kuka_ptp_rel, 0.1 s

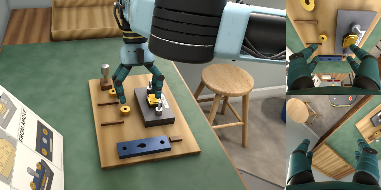R joints 128 30 -108 80 -59 98 137, 499 -147 1115, 0 0 -100, 0 100 0, 112, tips 19 -66 131, 19 66 131, -19 66 131, -19 -66 131. L joints 104 43 -115 99 101 -93 95, 437 243 885, -23 24 -94, -73 -69 1, 77, tips 18 47 131, 19 -46 132, -19 -45 132, -19 45 132. Torso joints 645. Camera 179 743 1334, 34 -70 -63, -88 -47 4

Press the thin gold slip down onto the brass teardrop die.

L: GRIP(73.3)
L: SET_thumb({thumb_x 0.0, thumb_y 2.9, thumb_z 0.2})
L: SET_index({index_x 0.0, index_y -4.6, index_z 0.1})
L: SET_middle({middle_x 0.0, middle_y -3.5, middle_z 0.1})
L: SET_ring({ring_x 0.0, ring_y 4.3, ring_z 0.0})
